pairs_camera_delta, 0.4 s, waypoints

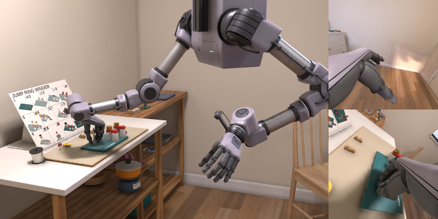R -327 142 1857, 2 97 24, 61 -20 77, 21, tips 15 28 124, 22 65 125, 5 63 125, -12 42 56, -28 39 51. L 122 173 1192, -69 72 0, -7 -6 100, 96, tips 15 12 123, 26 -105 124, 5 -106 125, -16 -106 122, -40 -102 103. Base. Camera 619, -2 -97 -24

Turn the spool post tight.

R: position x=-1 y=-2 z=-1 rotation rx=-1.0 ry=-48.1 rz=-11.8 grip=+9 thumb thumb_x=+0 thumb_y=-5 thumb_z=+0 index index_x=+0 index_y=+5 index_z=+0 middle middle_x=+0 middle_y=+6 middle_z=+0 ring ring_x=+0 ring_y=-1 ring_z=+3 little little_x=+0 little_y=-1 little_z=+2 | L: position x=+0 y=+0 z=+0 | base forward=+0 left=+0 turn_left=+0.0
